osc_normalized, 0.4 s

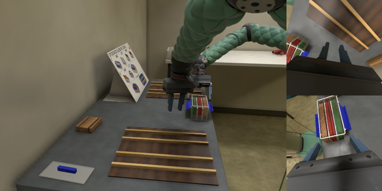R 568 -234 813, -3 71 -71, 100 4 0, 96. L 667 28 860, 9 -6 -99, 88 48 5, 32. Base. Camera 609 868 1221, 21 -91 -35, -98 -22 0

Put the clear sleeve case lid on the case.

[-0.001, -0.004, 0.003, 0.000, 0.000, 0.000, -0.74, 0.382, 0.449, -0.042, -0.072, -0.063, 0.369, 0.41, 0.000, 0.000, 0.000]
